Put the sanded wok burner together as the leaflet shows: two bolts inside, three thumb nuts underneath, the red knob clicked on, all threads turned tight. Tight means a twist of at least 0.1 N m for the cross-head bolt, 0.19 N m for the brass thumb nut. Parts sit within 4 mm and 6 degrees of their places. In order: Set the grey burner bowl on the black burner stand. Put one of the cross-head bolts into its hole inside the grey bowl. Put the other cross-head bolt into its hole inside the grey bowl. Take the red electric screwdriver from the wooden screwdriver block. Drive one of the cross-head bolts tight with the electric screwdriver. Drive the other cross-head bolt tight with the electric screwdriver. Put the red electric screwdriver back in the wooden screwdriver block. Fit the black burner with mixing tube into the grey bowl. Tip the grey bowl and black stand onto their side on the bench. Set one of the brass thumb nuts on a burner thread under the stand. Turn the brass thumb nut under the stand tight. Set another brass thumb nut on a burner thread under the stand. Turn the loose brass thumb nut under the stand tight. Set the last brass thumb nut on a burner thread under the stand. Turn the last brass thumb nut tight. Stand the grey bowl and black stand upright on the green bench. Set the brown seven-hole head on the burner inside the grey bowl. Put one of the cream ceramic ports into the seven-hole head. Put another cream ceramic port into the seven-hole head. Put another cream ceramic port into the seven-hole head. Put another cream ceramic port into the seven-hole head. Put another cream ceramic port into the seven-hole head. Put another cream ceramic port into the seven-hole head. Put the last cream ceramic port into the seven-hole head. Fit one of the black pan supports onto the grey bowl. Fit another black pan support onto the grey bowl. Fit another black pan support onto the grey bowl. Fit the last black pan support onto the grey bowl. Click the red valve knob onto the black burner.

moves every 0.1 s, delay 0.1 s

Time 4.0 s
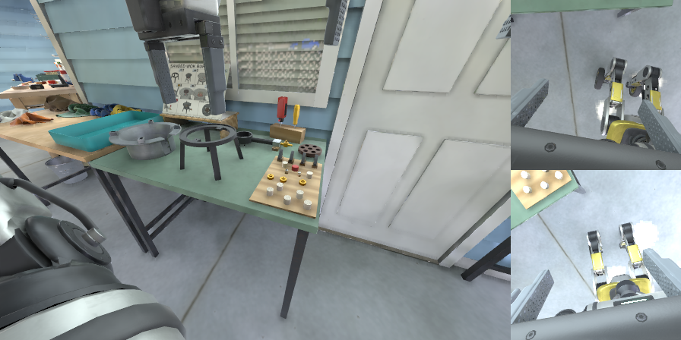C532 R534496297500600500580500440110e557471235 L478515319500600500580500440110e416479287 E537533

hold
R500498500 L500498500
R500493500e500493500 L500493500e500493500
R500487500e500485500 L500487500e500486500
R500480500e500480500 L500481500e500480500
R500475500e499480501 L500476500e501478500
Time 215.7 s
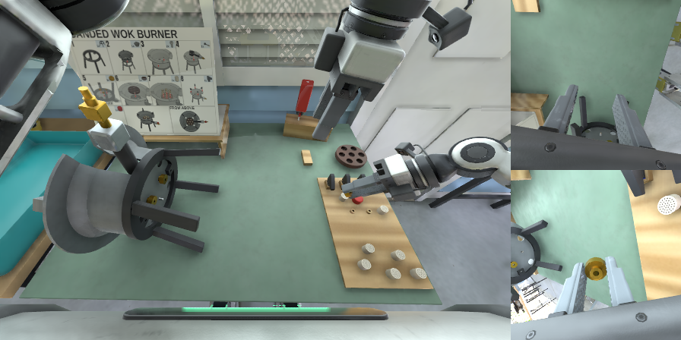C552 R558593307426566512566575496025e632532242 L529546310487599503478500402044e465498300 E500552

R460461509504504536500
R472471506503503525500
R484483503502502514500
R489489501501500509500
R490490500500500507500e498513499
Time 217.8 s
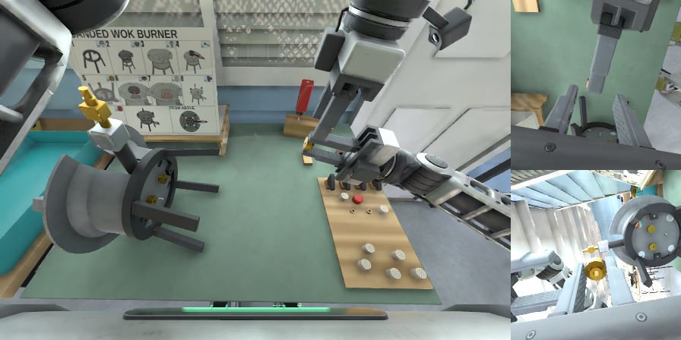C552 R526556311403486522486599503025e624563242 L529545310487599503478500402044e465498300 E500552

L497517501
L496521501
L496521501
L497520501
L498516501
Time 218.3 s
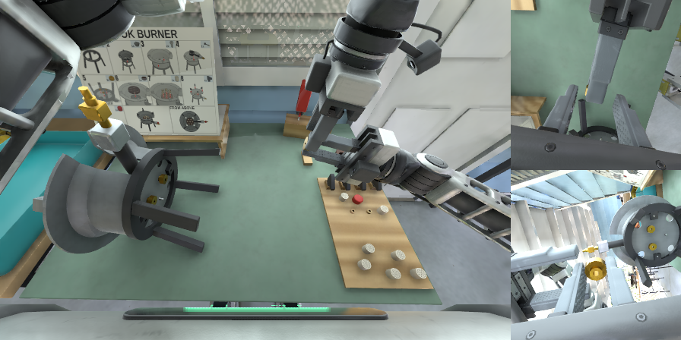C552 R526556311403486522486599503025e624563242 L528554310487599503478500402044e463502303 E500552

L499509500
L500503500
hold
L500500500500500500460
L500500500500500500460
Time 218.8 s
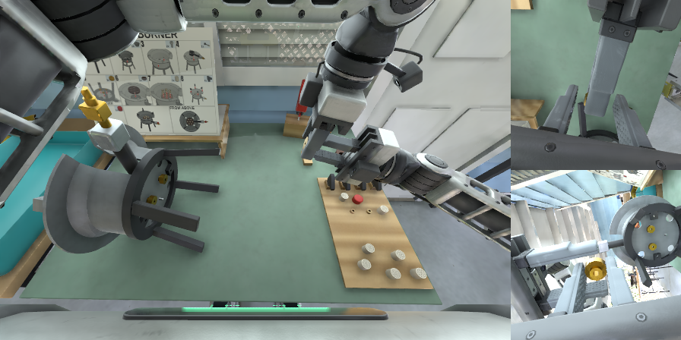C552 R526556311403486522486599503025e624563242 L527558310487599503478500402044e462504304 E500552

L500500500500500500464
hold
R501500500500500500515
hold
R500500500
hold
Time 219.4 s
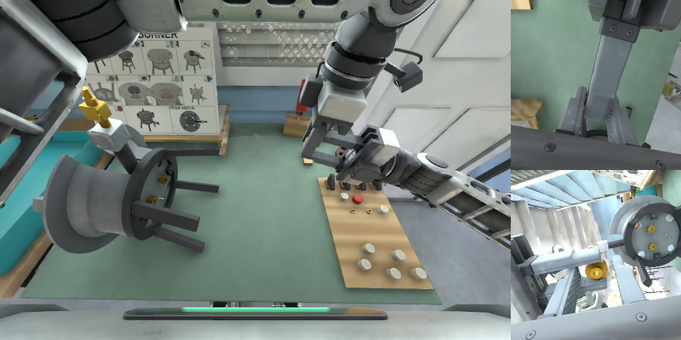C552 R526556311403486522486599503040e624563241 L527558310487599503478500402025e462504304 E500552

R502500500
R517502497e502498486
R530504493e503498474 L500500500501497500500
R529504492e500500475 L500500500503479499500e500494498
R519503495e498504483 L500499500505459499500
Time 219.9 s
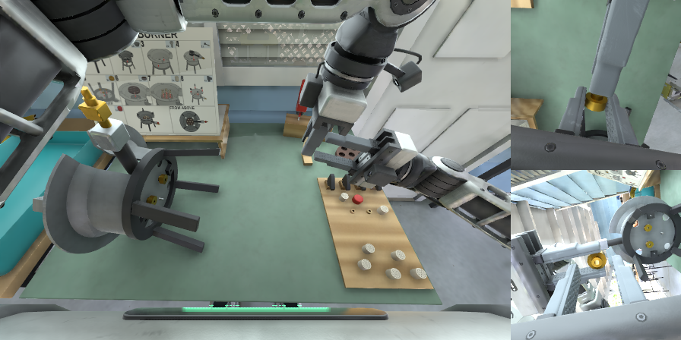C552 R535557309404486522486599503040e624562236 L527558310487599503483501401025e462504304 E500552

R509502498e498504492 L499499500507449498500
Re499502497 L500500500507447498500
L500500500507447498500
L500500500507447499500
L500500500507448499500e503489494
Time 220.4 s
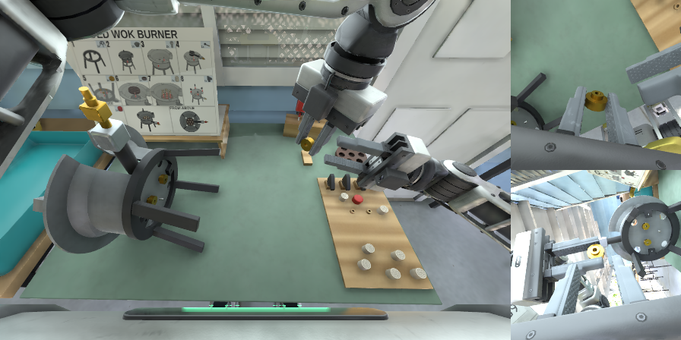C552 R538558308403486522486599503040e624563232 L527558310487599504569512429025e462500302 E500552

L500500500507448498500
L500500500508447498500e502487493
L500500500507447498500
L500499500507447498500
L500499500507447499500e504487491
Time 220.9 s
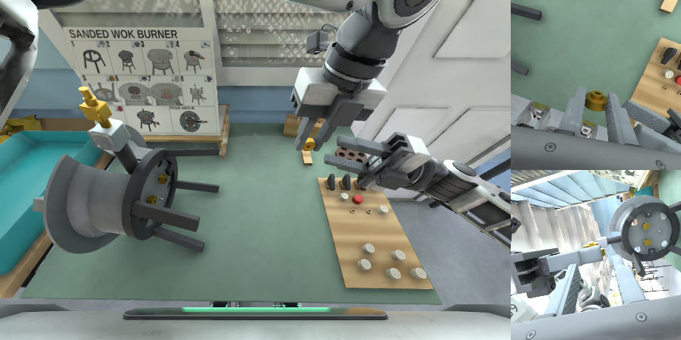C552 R538558308403486522486599503040e624563232 L527558310486599504598513518025e464494299 E500552

L500500500507447499500
L500500500508448498500
L500500500508448498500e504487490
L500500499507451498500
L500500500504469499500
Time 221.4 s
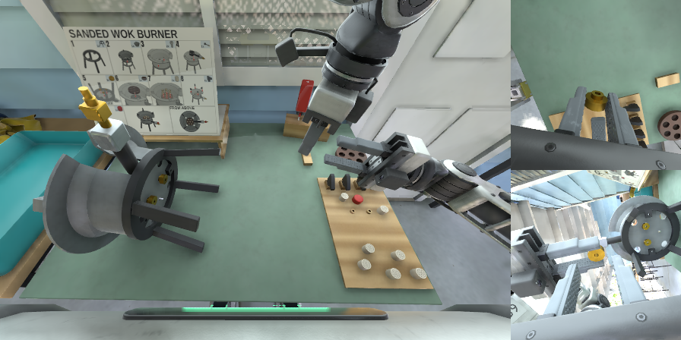C552 R538558308403486522486599503040e624563232 L527558310486599504540502592025e466487294 E500552

L500500500501488500500
hold
hold
R491499502500500499500e496508504
R482497503e492514509
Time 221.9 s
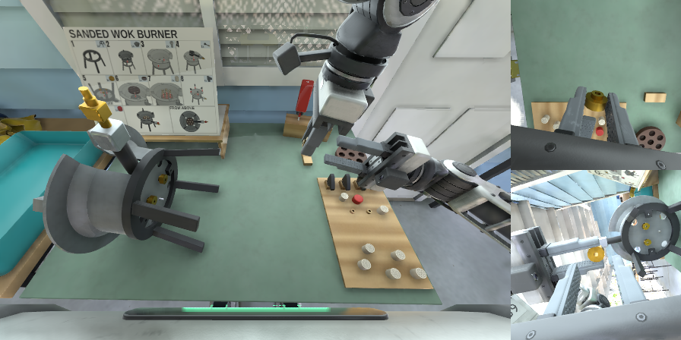C552 R538558308403486522486599503040e624563232 L527558310485599503522500598025e467486292 E500552

R478496504e490516511
R480498504e490516511
R482498504e489516510
R485498504e490514509
R491498502e493508505
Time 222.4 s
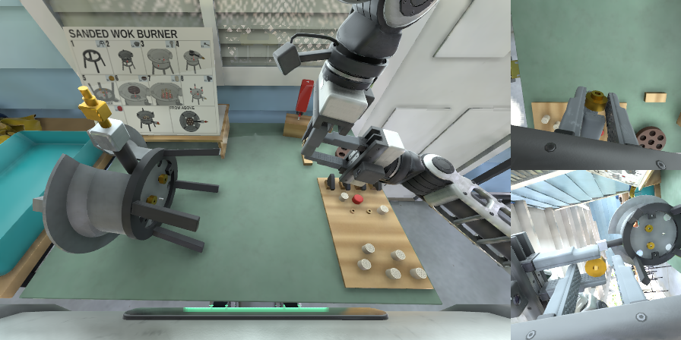C552 R527556310403487522487599503040e619572237 L527558310485599503522500598025e467486292 E500552

Re498503502
hold
R501500500500500499460
R500500500
R500500500500500500500
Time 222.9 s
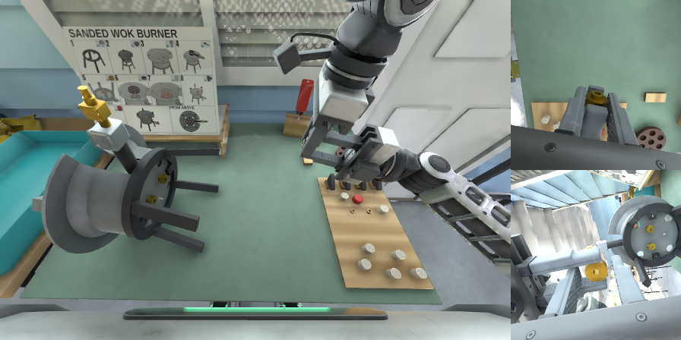C552 R526556311403487522488599503025e617573238 L527558310485599503522500598025e467486292 E500552

hold
L500500500500500500519
hold
hold
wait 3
R498511500 L502486500
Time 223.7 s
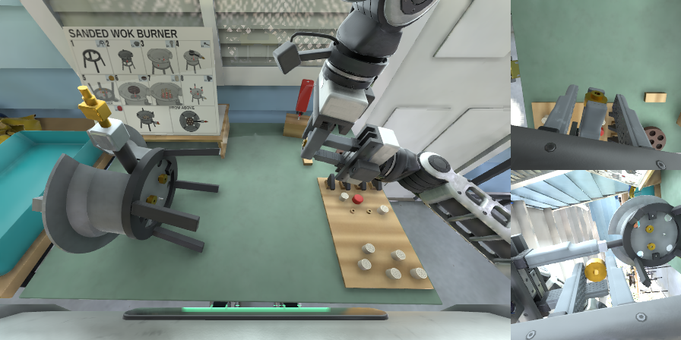C552 R526556311403487522487599503025e617573238 L527558310485599503522500598043e467486292 E500552

R495522500 L503473500500500500519
R486525500 L500470500500501499500e496488492
R476522499 L493475502501502498500
R465523498 L476479506501504495500
R458526497 L460481511501507492500
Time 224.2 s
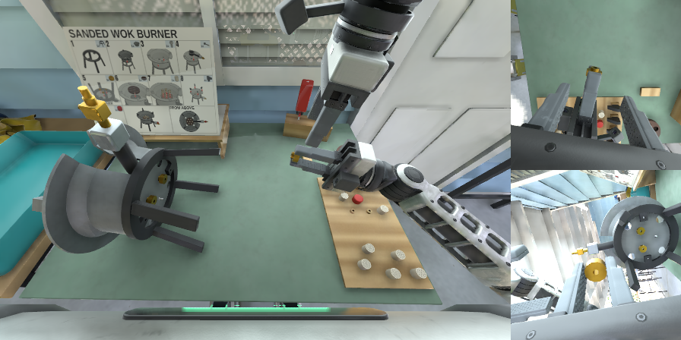C552 R520565311403487522487599503025e612579238 L526547311487599504524499597062e465481290 E500552

R454528497 L448482514501510489500
R453528497 L443483514502512487500e420500495
R453527496500498500500 L442485513503514484500e415509490
R453527495500497500500 L441487513503515483500e415521485
R453528495499496500500 L440490513502516482500e419533481
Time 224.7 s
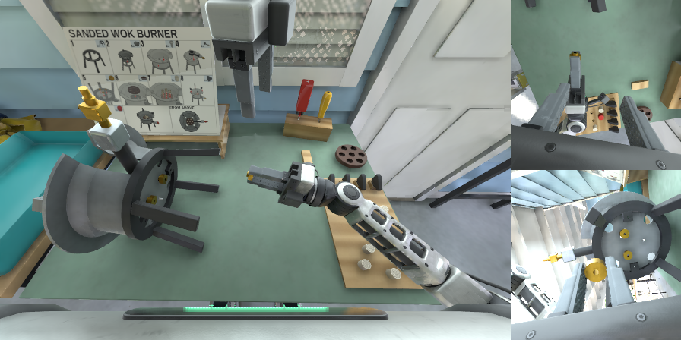C552 R496580309403486521487599503025e597591243 L500537317510599508541489591062e427480288 E500552

R454527495499496500500 L440492512502517481500e426541476
R454526495500495500500 L440494511503518480500e435545471
R454527495500495500500 L440497509503518479500e447546468
R454526495500496500500 L440500508503518479500e458544468
R455525495500496499500 L439502508504518480500e470537472
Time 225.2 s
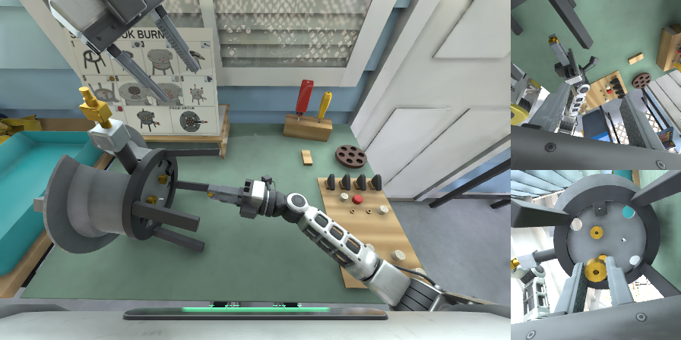C552 R471594306402486513486599501025e576599248 L468534323547588504559466573062e390502275 E500552

R461519497 L439506506504518480500
R469514499500499500500 L439510505504518481500
R473509500 L440515503503517482500
R476505501 L442520501503516483500
R485501502 L447528499503515485500
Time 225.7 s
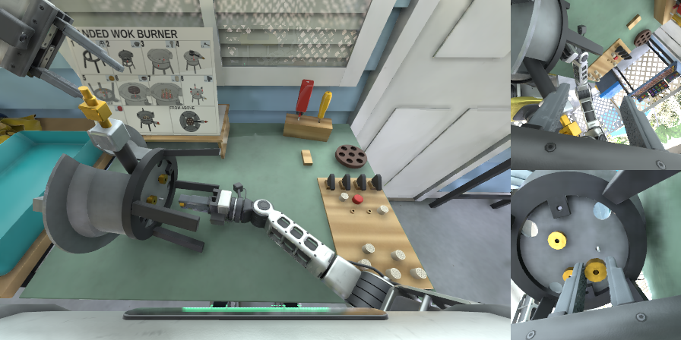C552 R451603305401486509486599501025e557601251 L436538326575566489561439551062e379518264 E500552

R495500501 L456534496503513487500
L475536493502510490500e502510506
L494534491501507493500
L510526490501505496500
L518518491500503498500
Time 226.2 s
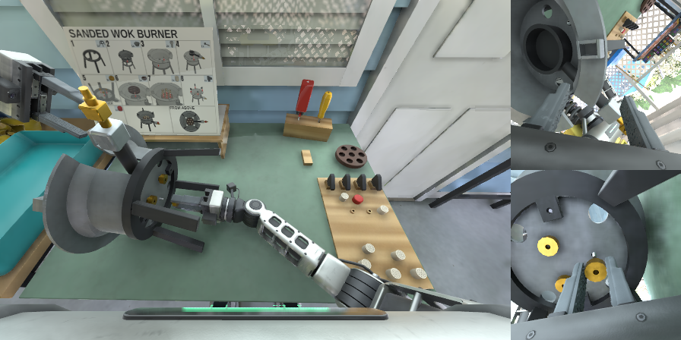C552 R447604305401486509486599501025e554601252 L417554323584548475554424536062e379525265 E500552

L514508495500502499500
hold
hold
hold
R499500500
R497499501
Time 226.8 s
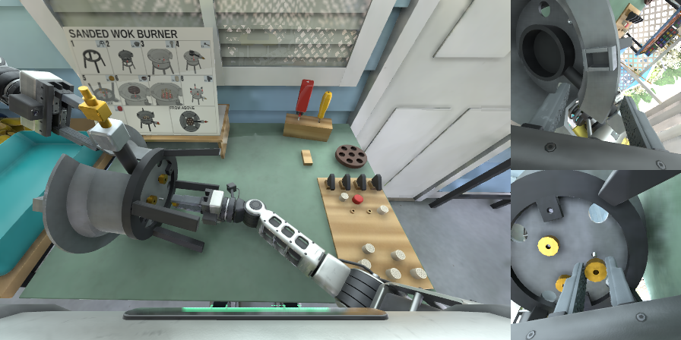C552 R447604305401486509486599501025e554601252 L422559321584546472553422534062e378527264 E500552

R495499501
R495499501e500498507
R495499500
R495499501
R495499501
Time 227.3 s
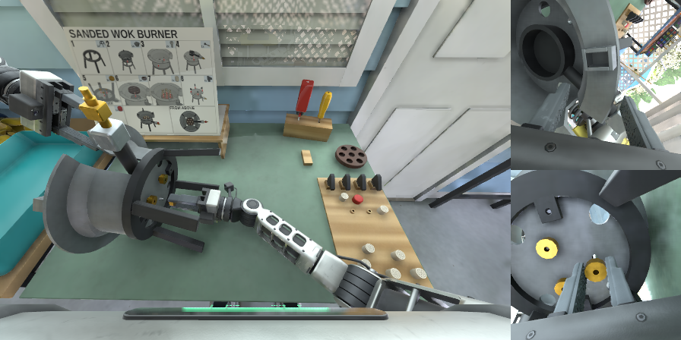C552 R445603305401486509486599501025e553600254 L422559321584546472553422534062e378527264 E500552

R495499501
R495499501
R494499500e499498506
R495499500e499498507
R495499501e498499504
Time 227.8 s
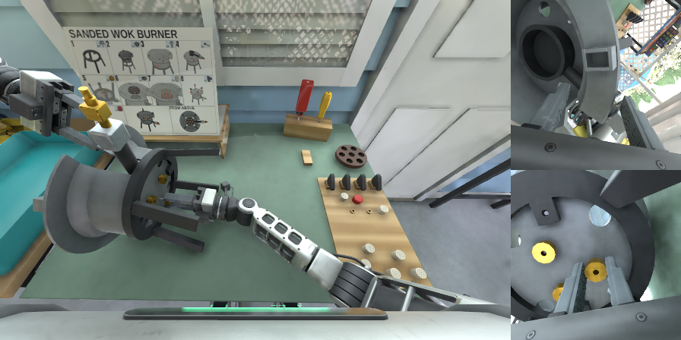C552 R442603306401486509486599501025e551599255 L422559321584546472553422534062e378527264 E500552

R495498501e495499502
R495499501
R496499500
hold
hold
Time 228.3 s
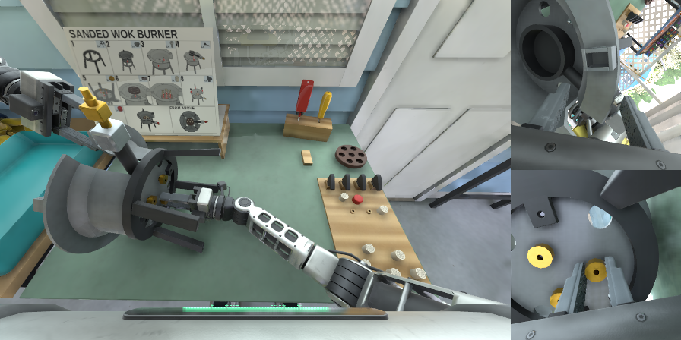C552 R440603306401486509486599501024e549599256 L422559321584546472553422534062e378527264 E500552

R499499500477496502500
R499499500454493504500
R498499500445492505500
R498499500444493505500e509496513
R498499500444493504500
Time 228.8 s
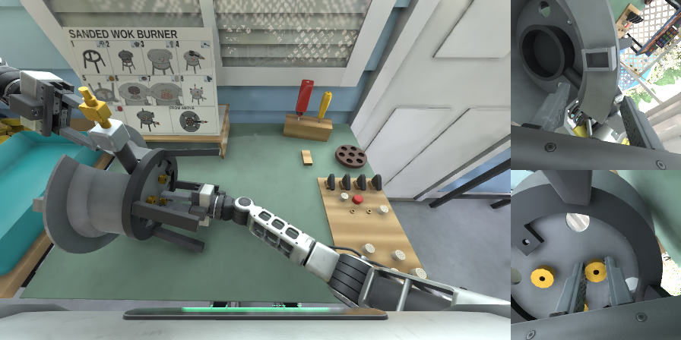C552 R439603306401486508483585450023e551598259 L422559321584546472553422534062e378527264 E500552

R499499500444492505500
R499499500444492505500e501499504
R499499500444492505500
R499499500444493505500e499500499
R499499500444493505500e498501498
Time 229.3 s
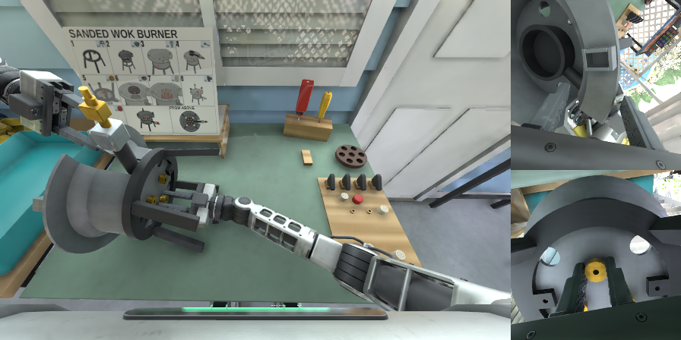C552 R439603306401486508492499400023e554596264 L422559321584546472553422534062e378527264 E500552

R499499501443493505500e498501498
R499500501443493505500e499501498
R499500501444494505500e499501498
R499500501451495504510
R499500501489500500509
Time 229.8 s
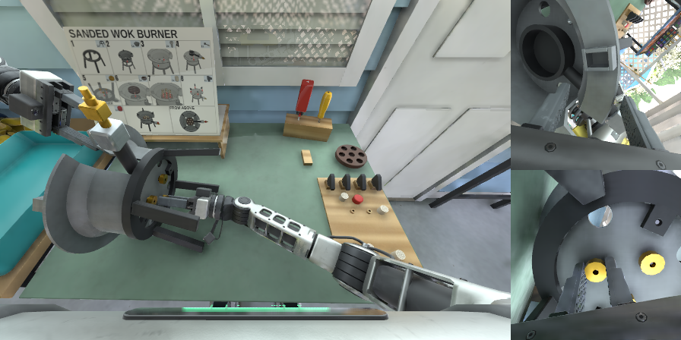C552 R439602306401485508509414450023e554597264 L422559321584546472553422534062e378527264 E500552

R499500501531505496500
R499500501552508495500
R500500500557509494500
R501502500557509494500
R501501500556508495500e494502490
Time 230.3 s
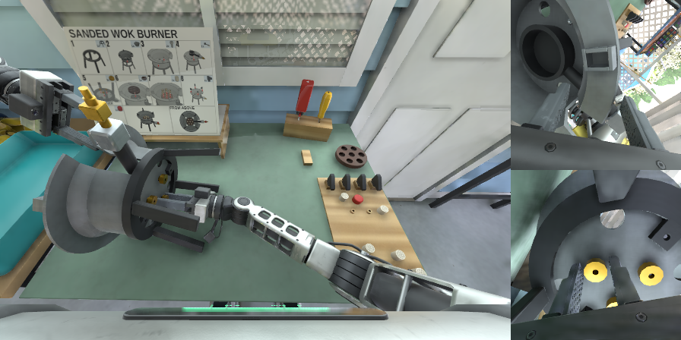C552 R439602306401486509501443418032e551598260 L422559321584546472553422534062e378527264 E500552

R500501500555507495500e496501495
R500500500556508495500e499500499
R500500500556508495500e501500500
R501500500556508495500e501500499
R501500500556508495500e501500500
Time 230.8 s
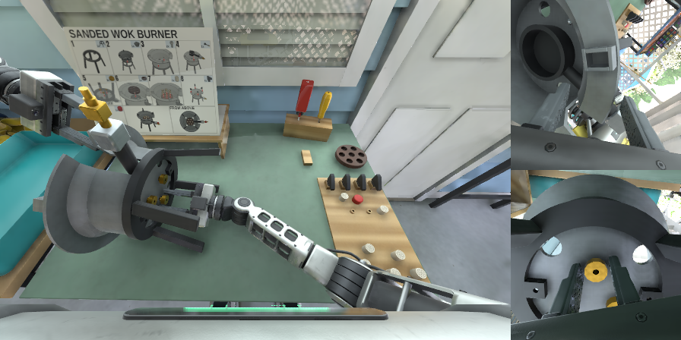C552 R439602306401486509486541410032e550599257 L422559321584546472553422534062e378527264 E500552

R500500500556508495500e501500500
R500500500556508495500e500500500
R500500500549507495468e500500500
R500500500511501499500
R500500500469495503500
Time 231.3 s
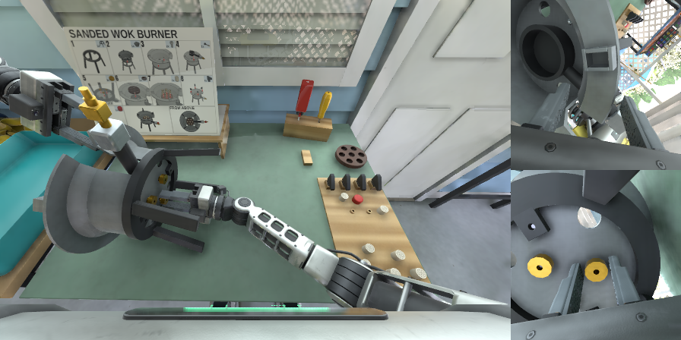C552 R439602306401486509485598488032e550599257 L422559321584546472553422534062e378527264 E500552

R500500500448493504500e509497513
R500500500444492505500
R500500500444492505500
R500500500443492505500
R500500500444492505500e504498506
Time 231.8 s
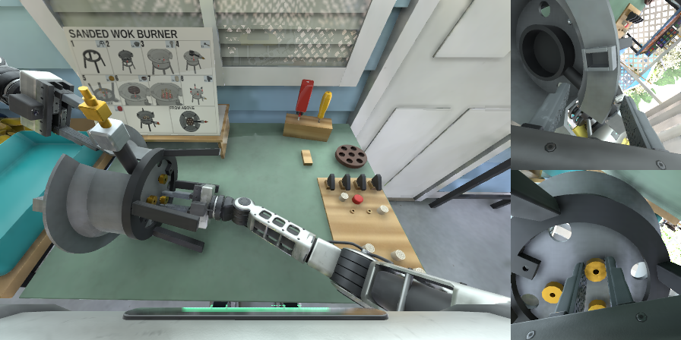C552 R439602306401486508485557419023e553597262 L422559321584546472553422534062e378527264 E500552

R500500501444492505500e502499502
R500500501444493505500e501500500
R500500501443493504500e500501498
R500500501443493504500
R500500501444493505500e500500498
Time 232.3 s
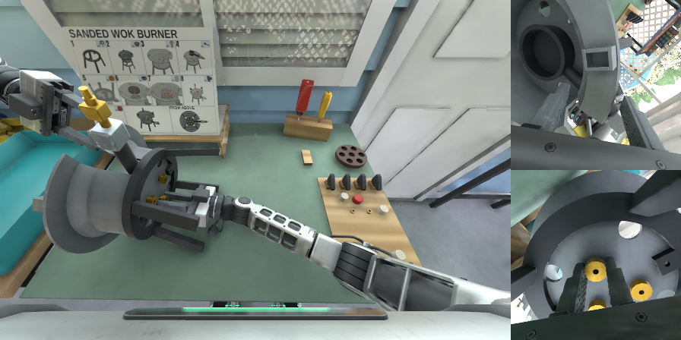C552 R439602306401486508499458409023e554596264 L422559321584546472553422534062e378527264 E500552

R500500501444494505500e499501496
R500500501451495503510
R500500501489500500509
R500500500531505497500
R500501499552507495500
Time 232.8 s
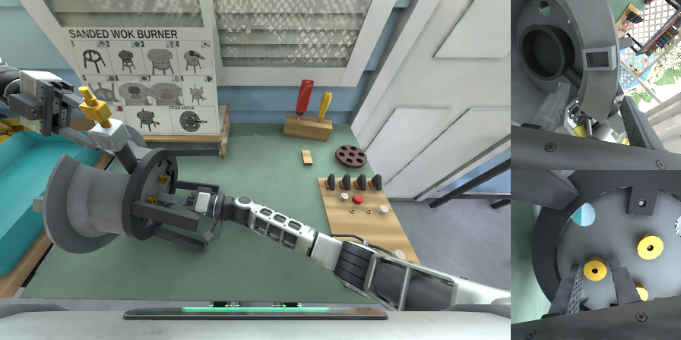C552 R439602306401486509510407464032e554596264 L422559321584546472553422534062e378527264 E500552

R500500499556508495500
R500500500556508495500
R500500500556508495500
R500500500556508495500e496501495
R500501500556508495500e501500501
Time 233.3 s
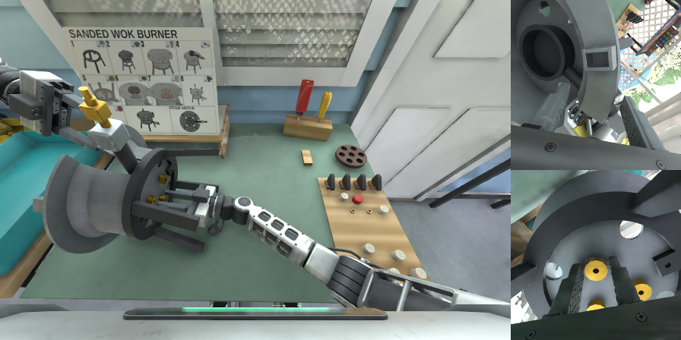C552 R439602306401486508494481402032e550599257 L422559321584546472553422534062e378527264 E500552

R500500500556508495500e501500501
R500500500556508495500e500500500
R500499500556508495500e500500500
R500500500556508495500e500500500
R500500500556508495500e500500500
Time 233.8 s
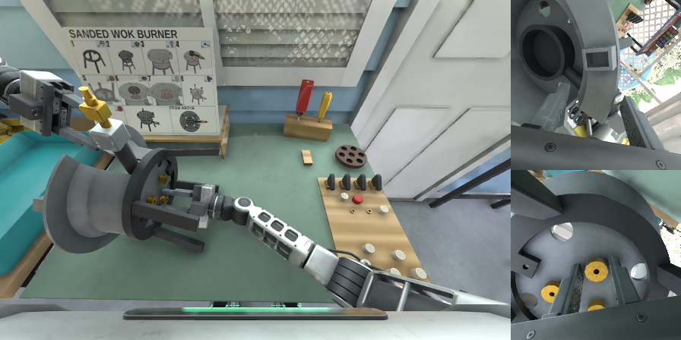C552 R439602306401486509484574435032e550599257 L422559321584546472553422534062e378527264 E500552

R500500500548507495468e500500501
R499500500510501499500
R500500500469495503500
R500500500448493504500e509496513
R500500500444492505500
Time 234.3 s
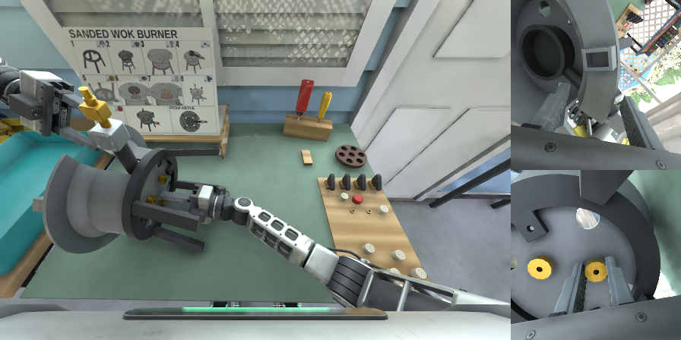C552 R439602306401486508484593468025e550598258 L422559321584546472553422534062e378527264 E500552

R500500500444492505500
R500500500444492505500
R500500500444492505500e504498507
R500500501444492505500e501500502
R500500501444492505500e500500501
